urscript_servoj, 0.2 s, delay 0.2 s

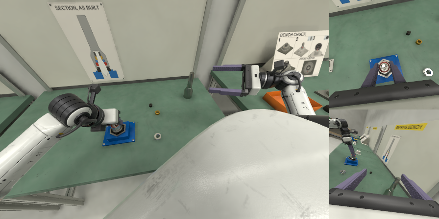R joints -38 36 73 103 -55 77 -79, 325 -522 1026, 87 46 -17, 49 -83 27, 128. L joints 64 10 -69 97 -134 86 42, 509 -75 888, 41 -28 -87, -57 -82 0, 41. Torso joints 332. Base. Camera 131 -52 1301, 52 -45 -73, -65 -76 0
servoj([-0.6650, 0.6290, 1.2764, 1.7921, -0.9593, 1.3446, -1.3795]) # right
rq_move(0) # right
servoj([1.1225, 0.1754, -1.2041, 1.7015, -2.3441, 1.4976, 0.7327]) # left
rq_move(173) # left
set_torso([0.332])
set_base([0.000, 0.000, 0.0000])

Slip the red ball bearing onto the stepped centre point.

servoj([1.1127, 0.1779, -1.2118, 1.6978, -2.3529, 1.4850, 0.7317]) # left
rq_move(193) # left
set_base([0.000, 0.000, -0.0002])
